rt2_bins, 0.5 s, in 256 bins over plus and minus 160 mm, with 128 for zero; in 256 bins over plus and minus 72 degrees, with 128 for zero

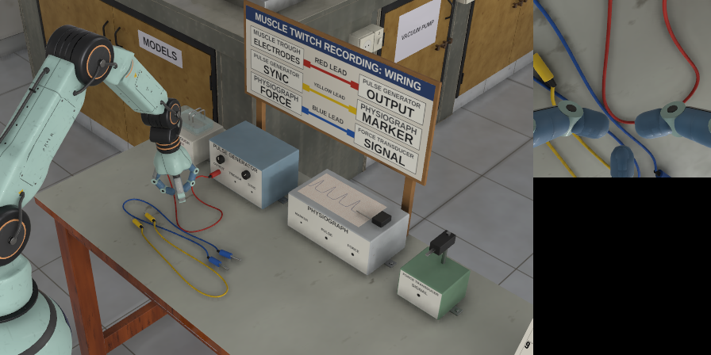R 518 107 86, 10 -7 -99, 50 -86 11, 23, tips 0 -20 132, 17 10 133, -17 10 132. Base. Camera -457 -1175 1308, 57 57 -59, 71 -71 1

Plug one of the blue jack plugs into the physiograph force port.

0 112 118 127 129 132 104 214 128 128 128 128 128 128 128 128 128 128 128 128
